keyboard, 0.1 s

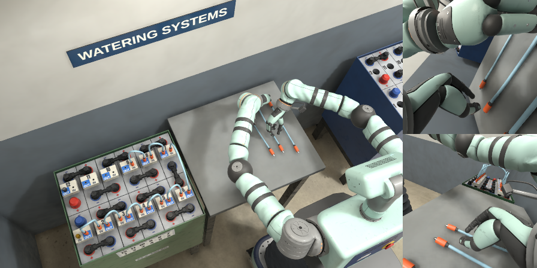R 344 1478 735, 21 87 -44, -93 4 -36, 5, tips 13 27 104, 13 52 105, 6 37 62. L 285 1474 882, -11 92 38, -89 8 -44, 5, tips 13 -27 104, 13 -52 106, 5 -37 62. Base. Camera 2394, 2 90 44, 100 -2 0

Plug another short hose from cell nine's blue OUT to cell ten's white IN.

R> d2 f7 k1 L> d1 f7 w1 i1 e1 j1 x1
